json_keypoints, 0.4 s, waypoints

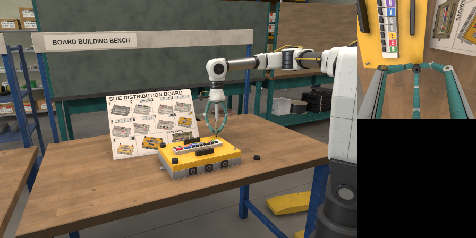R 544 -190 94, 0 0 -100, 56 -83 0, 19, tips 0 -15 198, 14 8 199, -14 8 199. Base. Camera -21 723 497, 63 -72 -30, -76 -65 -3
{"arm": {"points": [543.6, -189.5, 213.8, 532.7, -173.7, 93.7, 554.5, -206.1, 93.8], "thumb": [0.0, -15.4, 198.3], "index": [13.7, 8.3, 198.6], "middle": [-14.3, 8.0, 199.0]}, "base": [0.0, 0.0, 0.000]}

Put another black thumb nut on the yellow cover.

{"arm": {"points": [543.6, -189.3, 202.4, 536.6, -179.5, 82.4, 550.2, -199.7, 82.4], "thumb": [0.0, -2.3, 194.1], "index": [-5.7, -1.4, 191.5], "middle": [6.4, -3.8, 190.6]}, "base": [0.0, 0.1, 0.000]}
